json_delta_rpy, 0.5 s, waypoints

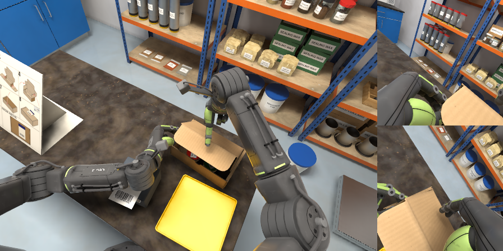R 555 -59 175, -34 -11 -93, 89 30 -36, 96, tips 15 -11 123, 23 104 124, 6 105 125, -10 40 66, -21 39 60. L 545 35 97, 73 -47 -50, -57 -82 -6, 0, tips 19 -41 124, 25 -58 127, 7 -54 125, -10 -43 56, -22 -42 51. Base. Camera 182 -128 702, 55 20 -81, 43 -90 7

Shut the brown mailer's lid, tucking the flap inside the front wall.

{"right": {"position": {"x": -7.5, "y": -2.3, "z": -29.0}, "rotation": {"roll": 0.7, "pitch": -1.4, "yaw": -7.4}, "thumb": {"thumb_x": 0.0, "thumb_y": 0.8, "thumb_z": 0.3}, "middle": {"middle_x": 0.0, "middle_y": 0.2, "middle_z": 0.0}, "ring": {"ring_x": -0.1, "ring_y": -0.1, "ring_z": -0.1}, "little": {"little_x": 0.6, "little_y": -0.7, "little_z": -0.1}}, "left": {"position": {"x": -0.3, "y": 1.3, "z": -1.6}, "rotation": {"roll": 0.3, "pitch": 0.3, "yaw": -0.6}, "grip": 0.34, "thumb": {"thumb_x": -2.4, "thumb_y": 19.0, "thumb_z": 0.3}, "index": {"index_x": -0.7, "index_y": -17.5, "index_z": -1.7}, "middle": {"middle_x": 0.0, "middle_y": -16.0, "middle_z": 0.0}, "ring": {"ring_x": 0.0, "ring_y": 0.5, "ring_z": 3.5}, "little": {"little_x": 1.0, "little_y": 2.0, "little_z": 3.5}}, "base": {"forward": 0.2, "left": 0.1, "turn_left": 0.0}}
